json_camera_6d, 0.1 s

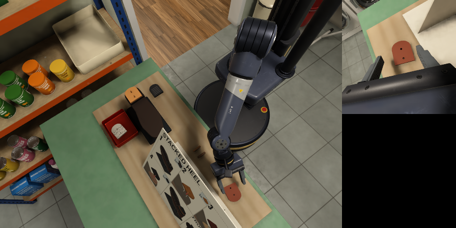R 239 277 828, 33 86 39, -92 39 -6, 77. Base. Camera 955, -9 -39 -92
{"arm": {"position": [0.239, 0.277, 0.828], "rotation": [0.206, 0.337, -0.918, -0.920, 0.387, -0.064], "gripper": 0.077}, "base": [0.000, 0.000, 0.000]}

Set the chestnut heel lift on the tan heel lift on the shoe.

{"arm": {"position": [0.241, 0.286, 0.833], "rotation": [0.211, 0.330, -0.920, -0.919, 0.388, -0.071], "gripper": 0.074}, "base": [0.000, 0.000, 0.000]}
